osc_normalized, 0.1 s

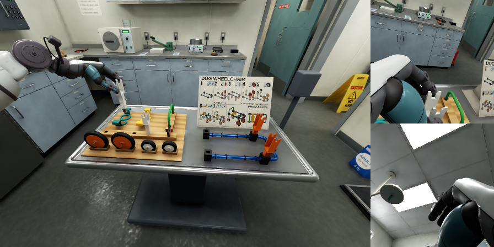R 599 -557 308, 57 81 13, 0 -16 99, 50, tips 22 23 153, 30 93 155, 6 93 155. L 821 330 289, 3 -71 -70, -100 -2 -3, 31, tips 21 -31 153, 33 -83 155, 9 -83 154. Base. Head 3 36. Camera 262 5 510, 81 4 -59, 5 -100 0

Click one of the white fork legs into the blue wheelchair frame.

[0.000, 0.000, 0.000, 0.000, 0.000, 0.000, 0.14, 0.000, 0.000, 0.000, 0.000, 0.000, 0.000, 0.000, 0.000, 0.000, 0.007, -0.137, 0.052, 0.000, 0.000, 0.000, 0.73, 0.000, 0.000, 0.000, 0.000, 0.000, 0.000, 0.000, 0.000, 0.000, 0.000, 0.000, 0.000, 0.000, 0.000]
